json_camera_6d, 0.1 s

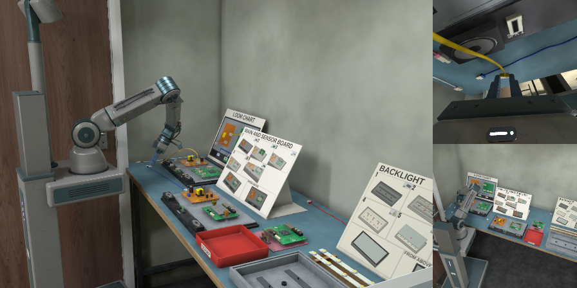R -333 98 2084, -49 87 3, 20 15 -97, 19. Base. Camera 1431, 0 -97 -23
{"arm": {"position": [-0.333, 0.098, 2.084], "rotation": [0.849, 0.469, 0.244, 0.197, 0.147, -0.969], "gripper": 0.019}, "base": [0.000, 0.000, 0.000]}

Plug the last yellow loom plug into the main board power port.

{"arm": {"position": [-0.290, 0.084, 2.070], "rotation": [0.923, 0.384, 0.016, 0.026, -0.023, -0.999], "gripper": 0.000}, "base": [0.000, 0.000, 0.000]}
